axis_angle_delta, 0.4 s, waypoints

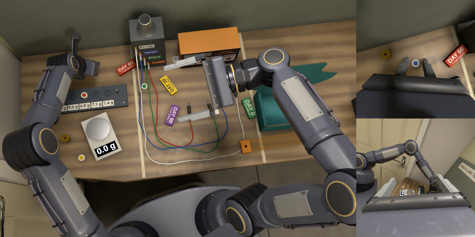R 365 -97 1231, 11 98 -17, 91 -3 42, 110. L 686 110 868, 37 -25 -89, -54 -84 1, 38. Base. Camera 109 -14 1965, 26 -9 -96, -32 -95 0

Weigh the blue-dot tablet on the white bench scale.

right position: 0.0 0.0 0.0
left position: -0.1 -0.1 -1.0
base: 0.0 0.0 0.0
